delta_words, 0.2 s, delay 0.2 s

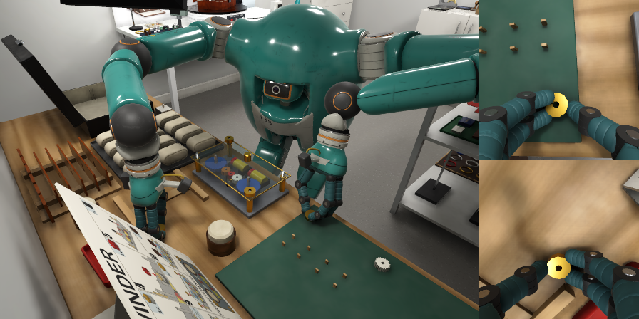R -171 474 447, 1 100 0, -9 0 -100, 15, tips 0 -19 146, 12 14 146, -12 13 146. L 150 463 480, -20 93 -31, -57 14 81, 12, tips 0 16 145, 12 -13 147, -12 -14 147. Base. Camera 1291, 0 57 82, 100 1 0

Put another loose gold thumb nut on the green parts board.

R down 1 tipaway 0 open 20t500490500i500512500m500514500 L down 1 tipaway 0 open 20t500511500i500487500m500489499 B500500500
